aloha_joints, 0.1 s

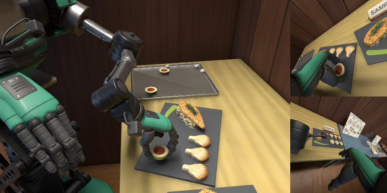R joints 84 63 -65 128 62 -87 61, 466 -183 226, 0 0 -100, 100 0 0, 96, tips 15 -12 123, 21 106 124, 4 106 125, -13 107 122, -28 104 102. L joints 69 14 -74 83 28 -111 110, 542 52 49, 0 1 -100, -60 -80 -1, 36, tips 15 -22 124, 23 -73 125, 6 -74 125, -10 -43 56, -22 -42 51. Torso joints 258. Base. Camera 773 -359 504, -47 72 -51, 85 52 -4
[1.204, 0.237, -1.298, 1.452, 0.483, -1.930, 1.921, 0.38, 0.015, -0.022, 0.124, 0.023, -0.073, 0.125, 0.006, -0.074, 0.125, -0.010, -0.043, 0.056, -0.022, -0.042, 0.051, 1.470, 1.104, -1.135, 2.234, 1.077, -1.517, 1.061, 1.00, 0.015, -0.012, 0.123, 0.021, 0.106, 0.124, 0.004, 0.106, 0.125, -0.013, 0.107, 0.122, -0.028, 0.104, 0.102, 0.258, 0.000, 0.000, 0.000]

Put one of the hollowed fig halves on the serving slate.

[1.180, 0.232, -1.310, 1.433, 0.466, -1.902, 1.929, 0.22, 0.016, -0.028, 0.124, 0.023, -0.070, 0.125, 0.006, -0.071, 0.125, -0.010, -0.042, 0.056, -0.021, -0.041, 0.052, 1.470, 1.104, -1.135, 2.234, 1.077, -1.517, 1.061, 1.00, 0.015, -0.012, 0.123, 0.021, 0.106, 0.124, 0.004, 0.106, 0.125, -0.013, 0.107, 0.122, -0.028, 0.104, 0.102, 0.258, 0.000, 0.000, 0.000]
